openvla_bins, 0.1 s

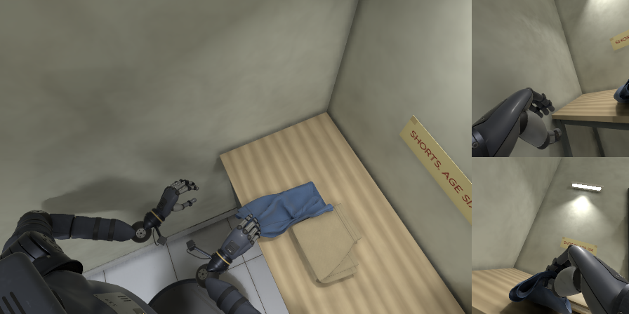R 47 205 1037, 53 -47 71, 41 -59 -70, 0, tips 15 36 125, 21 52 126, 3 50 126, -12 47 122, -28 49 109. L -154 136 1149, 75 -15 64, -13 92 37, 36, tips 15 -21 124, 21 -72 126, 4 -72 125, -13 -73 122, -28 -75 109. Base. Camera 1916, -9 -46 -89

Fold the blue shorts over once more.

131 119 117 125 122 131 0 128 128 128 128 128 128 128 128 128 128 128 128 128 128 128 128 128 128 128 128 128 95 128 128 128 128 128 128 128 128 128 128 128 128 128 128 128 128 128 128
